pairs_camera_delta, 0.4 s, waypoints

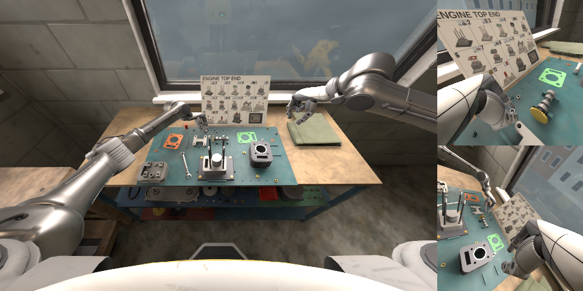R 295 -105 566, 0 64 77, -57 -63 52, 12, tips 15 31 134, 16 71 135, 7 47 80, -11 44 71. L -75 -92 870, 40 76 52, -49 65 -58, 1, tips 16 -37 134, 17 -61 136, 7 -47 73, -11 -45 64. Base. Head 0 50. Camera 666, 0 -64 -77

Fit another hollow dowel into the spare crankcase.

R: position x=+0 y=+0 z=-1 rotation rx=+0.0 ry=+0.1 rz=-0.1 grip=-1 thumb thumb_x=+0 thumb_y=+0 thumb_z=+0 index index_x=+0 index_y=+0 index_z=+0 middle middle_x=+0 middle_y=+0 middle_z=+0 ring ring_x=+0 ring_y=+0 ring_z=+0 | L: position x=+37 y=+2 z=-94 rotation rx=+0.2 ry=-5.9 rz=-7.3 thumb thumb_x=+0 thumb_y=-8 thumb_z=-2 index index_x=+1 index_y=+8 index_z=-2 middle middle_x=+0 middle_y=-1 middle_z=+0 ring ring_x=+0 ring_y=-1 ring_z=+0 | base forward=+0 left=+0 turn_left=+0.0
